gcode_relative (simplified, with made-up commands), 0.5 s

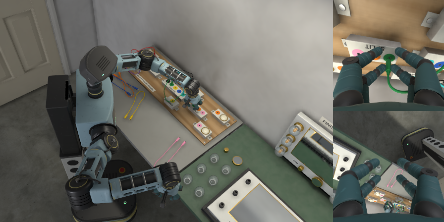R 310 -440 303, 5 13 -99, -92 40 0, 31, tips 19 -24 131, 19 24 131, -19 24 131, -19 -24 131. L 592 181 68, 21 18 -96, -66 75 0, 22, tips 19 19 131, 19 -19 131, -19 -11 130, -19 11 129. Base. Camera 137 -934 1500, 16 60 -79, 98 -17 7

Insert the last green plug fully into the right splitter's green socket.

T1 G91 G1 X0.0 Y0.0 Z0.0 A0.0 B0.0 C0.0 S31.4
T2 G91 G1 X-0.1 Y0.3 Z-8.5 A0.0 B0.0 C0.0 S21.7
